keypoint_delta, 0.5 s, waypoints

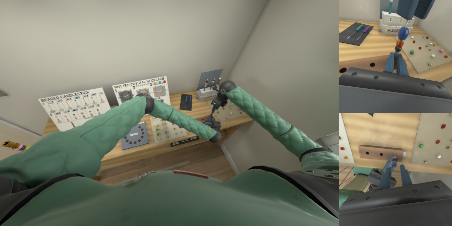R 333 673 491, 0 100 0, 83 0 56, 26. L 327 774 483, 16 33 93, 98 0 -18, 9. Base. Camera 848, 0 83 56, 100 0 0

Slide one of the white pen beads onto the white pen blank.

R576514526496500497504501502 L500502500490502501509502498 B500500500
